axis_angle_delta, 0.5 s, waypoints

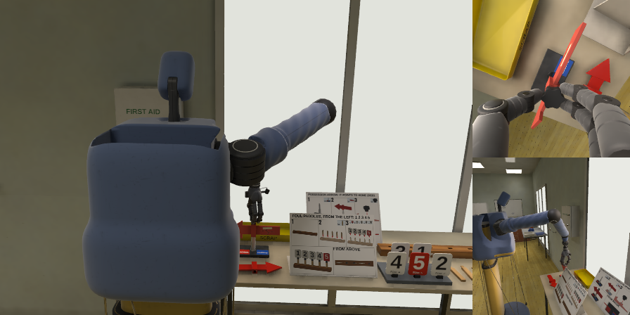R 733 -275 201, 0 0 -100, -93 -36 0, 29, tips 0 -27 176, 15 23 177, -15 26 178. Base. Camera -1218 -273 1040, 97 5 -25, 5 -100 1

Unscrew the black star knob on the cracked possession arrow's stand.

position: -0.4 0.5 0.1; rotation: 0.00 0.00 1.00 57.7; gripper: 1.4; thumb: 0.0 1.8 -0.6; index: 0.0 -1.1 -0.4; middle: 0.0 -1.4 -0.5
base: 0.0 0.0 0.0
